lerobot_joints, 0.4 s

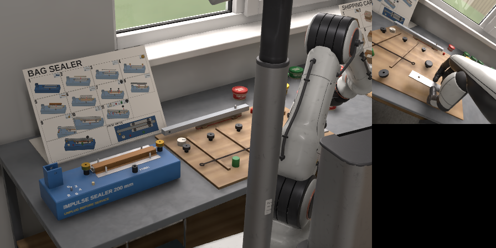R joints 57 24 103 34 62 -109, 483 -369 41, 1 15 -99, 99 11 3, 7, tips 24 45 155, 25 84 157, 9 63 93, -14 59 82, -30 58 75. Torso joints 388. Base. Camera -729 631 887, 80 -39 -47, -43 -90 1
{"j1.pos": 57.0, "j2.pos": 23.5, "j3.pos": 103.4, "j4.pos": 33.6, "j5.pos": 61.8, "j6.pos": -108.6, "grip.pos": 5, "thumb_x.pos": 24.2, "thumb_y.pos": 45.2, "thumb_z.pos": 154.7, "index_x.pos": 25.5, "index_y.pos": 84.2, "index_z.pos": 157.1, "middle_x.pos": 9.0, "middle_y.pos": 62.5, "middle_z.pos": 92.7, "ring_x.pos": -14.1, "ring_y.pos": 59.4, "ring_z.pos": 82.1, "little_x.pos": -30.3, "little_y.pos": 58.0, "little_z.pos": 74.7, "t1.pos": 388.4, "forward.pos": 0.0, "left.pos": 0.0, "turn_left.pos": 0.0}

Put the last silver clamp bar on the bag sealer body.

{"j1.pos": 55.8, "j2.pos": 21.1, "j3.pos": 105.9, "j4.pos": 34.1, "j5.pos": 61.0, "j6.pos": -107.6, "grip.pos": 0, "thumb_x.pos": 25.2, "thumb_y.pos": 55.7, "thumb_z.pos": 150.7, "index_x.pos": 27.3, "index_y.pos": 73.7, "index_z.pos": 152.2, "middle_x.pos": 9.0, "middle_y.pos": 63.5, "middle_z.pos": 89.7, "ring_x.pos": -14.3, "ring_y.pos": 61.6, "ring_z.pos": 79.5, "little_x.pos": -30.5, "little_y.pos": 59.0, "little_z.pos": 72.7, "t1.pos": 388.5, "forward.pos": 0.1, "left.pos": 0.0, "turn_left.pos": 0.0}
